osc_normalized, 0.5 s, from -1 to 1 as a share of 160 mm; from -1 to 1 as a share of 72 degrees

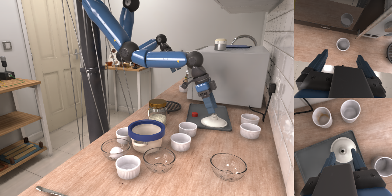R 723 -218 73, 41 0 -91, 0 -100 0, 52. L 404 235 150, 50 0 -86, 0 -100 0, 94. Base. Camera 833 -1075 391, -43 85 -31, 90 44 -2

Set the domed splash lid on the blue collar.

[0.056, -0.002, -0.161, 0.000, 0.000, 0.000, -0.10, 0.000, 0.000, 0.000, 0.000, 0.000, 0.000, -1.00, 0.000, 0.000, 0.000]
